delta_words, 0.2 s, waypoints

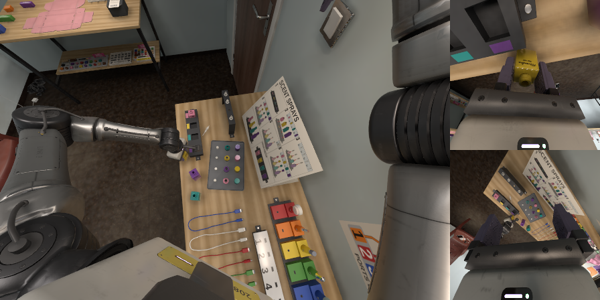R 153 160 402, 0 97 24, 91 10 -40, 94. L -215 706 251, 1 100 0, -25 0 -97, 39. Base. Head 24 69. Camera 751, 0 93 36, 100 0 0

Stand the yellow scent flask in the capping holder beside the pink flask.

R right 0 tipaway 0 L right 0 tipleft 1 close 39 B500500500
